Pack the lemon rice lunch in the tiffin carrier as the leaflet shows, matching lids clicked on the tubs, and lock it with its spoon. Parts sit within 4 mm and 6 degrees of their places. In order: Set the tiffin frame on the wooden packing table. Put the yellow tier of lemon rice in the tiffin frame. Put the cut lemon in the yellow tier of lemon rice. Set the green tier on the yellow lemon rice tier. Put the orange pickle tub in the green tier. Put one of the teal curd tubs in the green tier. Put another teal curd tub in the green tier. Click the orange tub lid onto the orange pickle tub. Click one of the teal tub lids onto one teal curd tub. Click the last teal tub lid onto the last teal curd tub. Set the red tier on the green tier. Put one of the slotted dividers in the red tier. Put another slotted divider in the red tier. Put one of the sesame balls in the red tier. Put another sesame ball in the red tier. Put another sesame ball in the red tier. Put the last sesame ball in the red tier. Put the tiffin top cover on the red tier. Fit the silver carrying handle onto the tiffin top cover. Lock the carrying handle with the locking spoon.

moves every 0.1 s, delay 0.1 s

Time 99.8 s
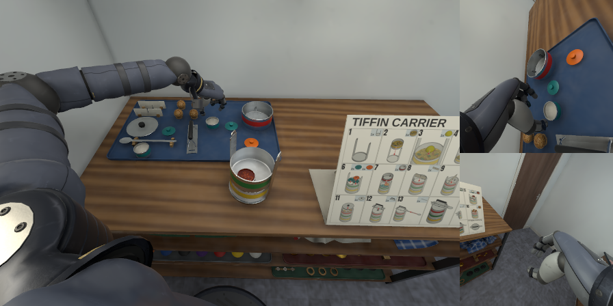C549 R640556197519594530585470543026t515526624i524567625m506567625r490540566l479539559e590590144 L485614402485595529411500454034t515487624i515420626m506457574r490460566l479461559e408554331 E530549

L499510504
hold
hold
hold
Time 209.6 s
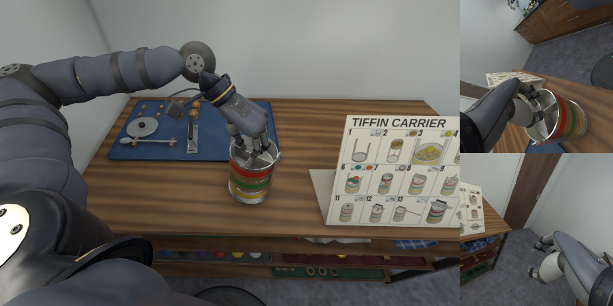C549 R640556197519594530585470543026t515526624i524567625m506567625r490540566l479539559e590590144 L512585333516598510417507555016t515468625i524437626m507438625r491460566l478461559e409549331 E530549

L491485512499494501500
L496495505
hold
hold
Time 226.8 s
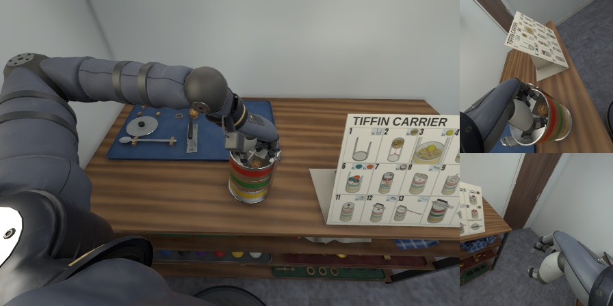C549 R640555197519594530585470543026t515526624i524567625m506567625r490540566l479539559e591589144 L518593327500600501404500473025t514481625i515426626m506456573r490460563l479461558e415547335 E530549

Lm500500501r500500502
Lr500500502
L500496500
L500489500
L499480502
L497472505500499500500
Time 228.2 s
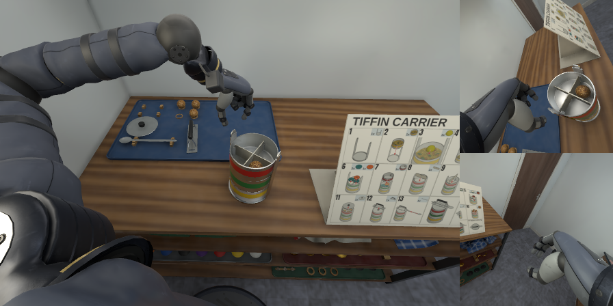C549 R640556197519594530585470543026t515526624i524567625m506567625r490540566l479539559e591590144 L503581352498600504411500454024t515480625i515426626m506456574r490460566l479461560e404546328 E530549

L474515545502489502500
L474516545502489501500
L475518544503490501500
L475519543503490502500
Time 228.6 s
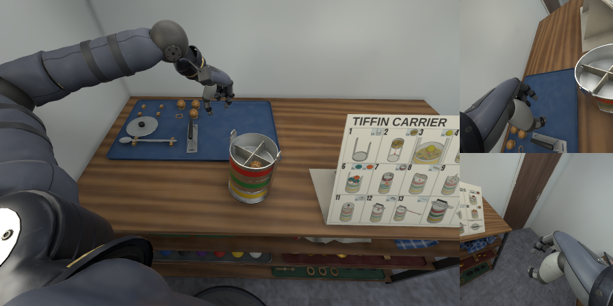C549 R640556197519594530585470543026t515526624i524567625m506567625r490540566l479539559e591590144 L491588374495600506421500439024t515480625i515426626m506456574r490460566l479461560e400550325 E530549

L475520543502490502500e502501501
L475521543502490502500e502501502
L476522542502490502500e504504504
L476523542502490502500e507505506
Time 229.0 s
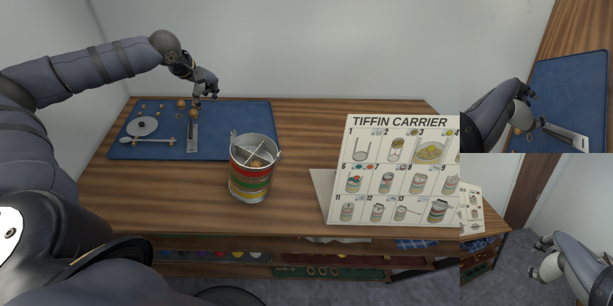C549 R640556197519594530585470543026t515526624i524567625m506567625r490540566l479539559e591589144 L481596391491599508429500429024t515480625i515426626m506456574r490460566l479461560e401550325 E530549

L476524542502490501500e510504508
L477526541502491501500
L479526538502492502500
L481526533502492502500
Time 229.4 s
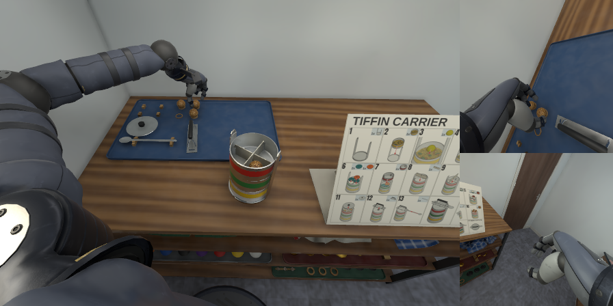C549 R640555197519594530585470543026t515526624i524567625m506567625r490540566l479539559e591589144 L469608411488599508441499419024t515480625i515426626m506456574r490460566l479461560e407553330 E530549

L486524526502494501500
L491520517501496501500
L496513508
L499505502501499500500
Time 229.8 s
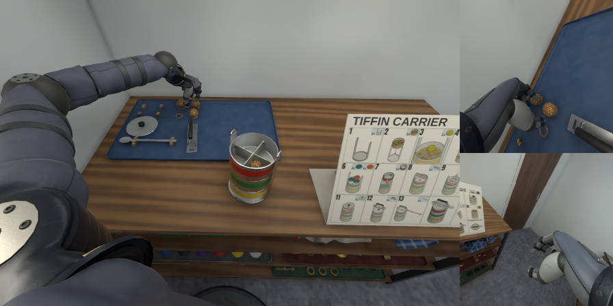C549 R640555197519594530585470543026t515526624i524567625m506567625r490540566l479539559e591589143 L464617420485599508448499415024t515480625i515426626m506456574r490460566l479461560e410555332 E530549

L500501500
hold
hold
hold
L500507500t500505500i500496500
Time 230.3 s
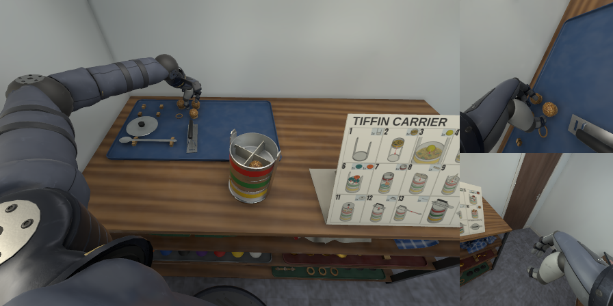C549 R640555197519594530585470543026t515526624i524567625m506567625r490540566l479539559e591589144 L463618421485598509448500414024t515480625i515426626m506456574r490460566l479461560e411556333 E530549

L500514500
L500518500
L500518500
L500515500
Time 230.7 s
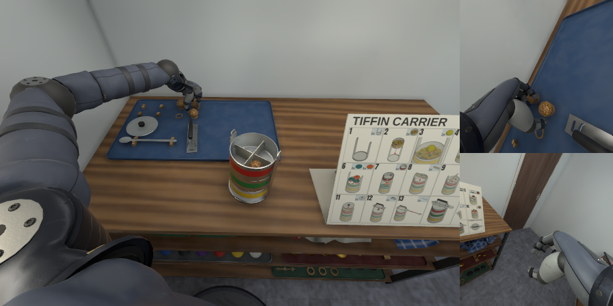C549 R640555197519594530585470543026t515526624i524567625m506567625r490540566l479539559e591589144 L463623421485598509448500414030t514484625i515422626m506456574r490460566l479461560e411558333 E530549

L500511500
L500506500
hold
hold
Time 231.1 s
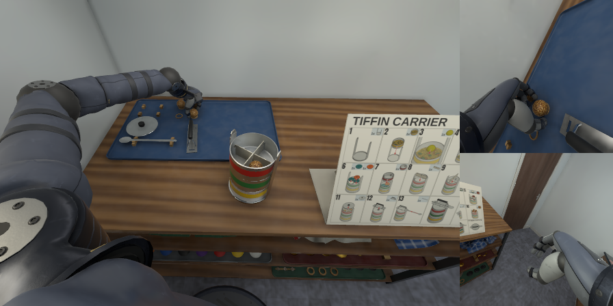C549 R640555197519594530585470543026t515526624i524567625m506567625r490540566l479539559e591589144 L463628421485598509448500414030t514485625i515422626m506456574r490460566l479461560e412559333 E530549

hold
Lt500493500i500506500
hold
Li500506500
Lt500495500i500506500
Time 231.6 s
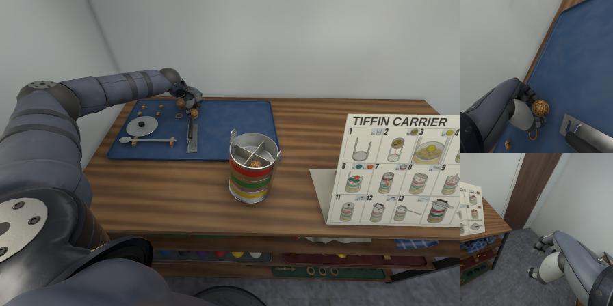C549 R640555197519594530585470543026t515526624i524567625m506567625r490540566l479539559e591589144 L463628421485598509448500414022t515479625i515427626m506456574r490460566l479461560e412559333 E530549

Lt500495500i500507500
Lt501497499i501504499
Lt501494498i501506498m500500498r500499498l500500498
Lm500500497r500500497
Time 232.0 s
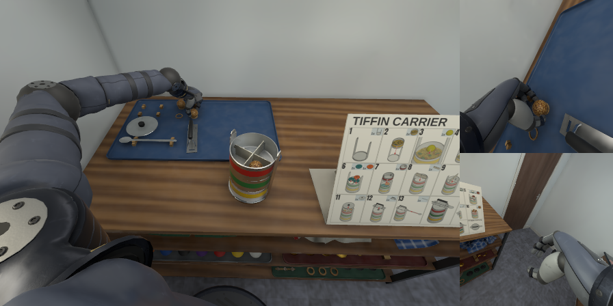C549 R640555197519594530585470543026t515526624i524567625m506567625r490540566l479539559e591589144 L463628421485598509448500414020t515478624i515429626m506456574r490460565l479461559e412559333 E530549

Lt500492499i500508499m500500497l501500497
Lm500500497r500500497
Lm500500497r500500497l501499498
Lm500500497l500500498
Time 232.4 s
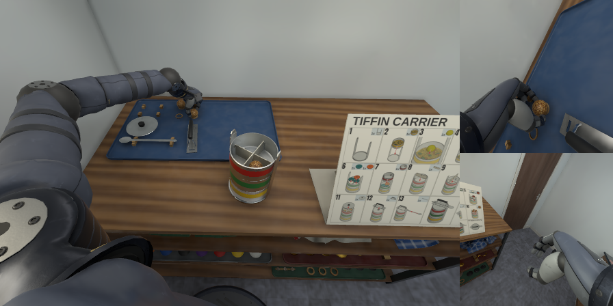C549 R640555197519594530585470543026t515526624i524567625m506567625r490540566l479539559e591589144 L463628421485598509448500414020t515478625i514429626m507456569r490460562l479460556e412559333 E530549

L500497499
L501491498m500500498r500499498l500499498e498493499
L504483493500499500500
L509476484500497500500
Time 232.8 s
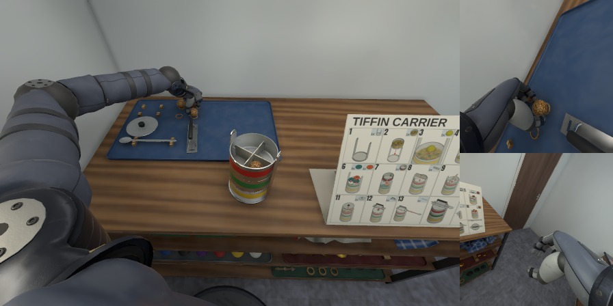C549 R640556197519594529585470543026t515526624i524567625m506567625r490540566l479539559e590590143 L464625419485598509449500414020t515478625i514430626m507456567r490459559l479459554e411558333 E530549

L513472475500495500500
L516467469500494500500
L518466465500494500500
L519467464499493500500
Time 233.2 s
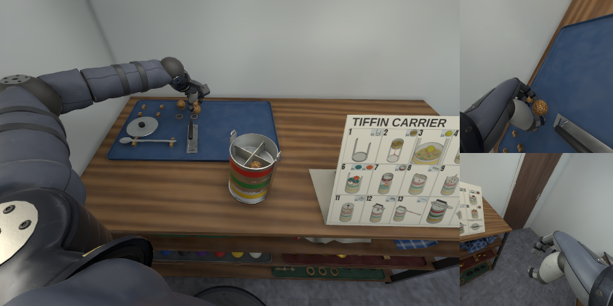C549 R640556197519594530585470543026t515526624i524567625m506567625r490540566l479539559e590590144 L470613409485598508455501411020t515478625i514430626m507456567r490459559l479459554e407555330 E530549

L520468463499493500500
L521469463499493500500
L520469462499493501500
L521470461499493501500e506488504
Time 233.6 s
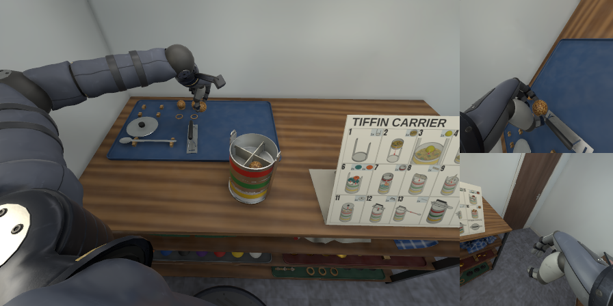C549 R640556197519594530585470543026t515526624i524567625m506567625r490540566l479539559e590590144 L479598391484598506466500406020t515478625i514430626m507456567r490459559l479459554e405551329 E530549

L521471461499493500500e510485506
L521472461499493500500e513487508
L522472460499493500500
L522474459499493500500
